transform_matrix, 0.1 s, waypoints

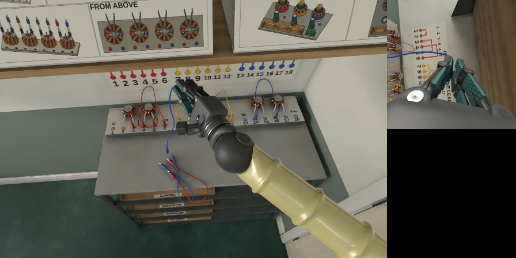R 711 -116 510, 77 63 -9, 34 -27 90, 11. Base. Camera 302 -233 965, 53 13 -84, 20 -98 -3
matrix: -0.547 0.335 0.767 0.711 0.723 -0.273 0.634 -0.116 0.422 0.902 -0.093 0.510; gripper: 0.011
base: 0.000 0.000 0.000

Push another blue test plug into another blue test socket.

matrix: -0.502 0.424 0.754 0.712 0.707 -0.302 0.640 -0.146 0.499 0.854 -0.148 0.491; gripper: 0.007
base: 0.000 0.000 0.001
